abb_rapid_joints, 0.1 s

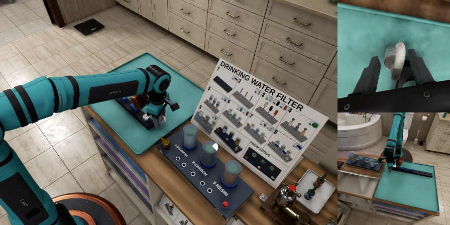R joints 15 -2 115 0 67 -113, 592 -144 38, 0 0 -100, -99 -13 0, 46. Camera 48 -571 844, 55 38 -74, 54 -84 -3
MoveAbsJ [15.1,-1.9,114.9,-0.2,66.9,-112.6], vmax, fine, tool0;
g_MoveTo 45.9;

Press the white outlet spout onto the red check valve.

MoveAbsJ [15.1,-1.9,115.0,-0.1,66.6,-112.7], vmax, fine, tool0;
